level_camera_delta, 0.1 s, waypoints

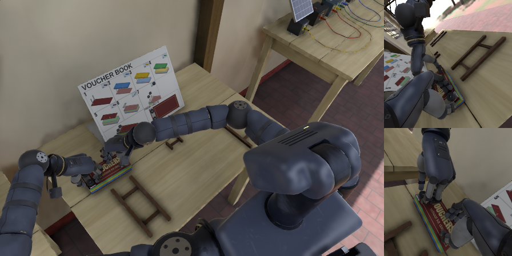R -195 873 526, -6 100 -7, -95 -3 32, 34, tips 14 23 122, 21 71 125, 4 73 124, -12 75 122, -27 77 109. L -264 865 444, 3 100 3, -83 4 -56, 31, tips 15 -24 124, 24 -69 125, 7 -69 125, -10 -40 62, -21 -40 55. Base. Camera 928, 8 77 63, 100 -10 0

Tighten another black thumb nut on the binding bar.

R500524503500501499484t502504501i500499500m499498501r500500500l500500500 L497503502498437497490t500494500i500505500m499506500r500499504l500500505 B500500500
